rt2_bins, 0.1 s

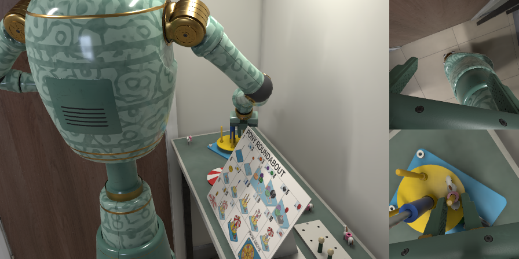R 461 -359 74, 34 2 -94, 6 -100 0, 24. L 236 199 177, 21 -3 -98, -12 -99 0, 110. Base. Camera -1022 -480 866, 87 19 -46, 20 -98 -4

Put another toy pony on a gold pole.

0 123 125 137 127 126 128 200 128 128 128 128 128 128 0 128 128 128
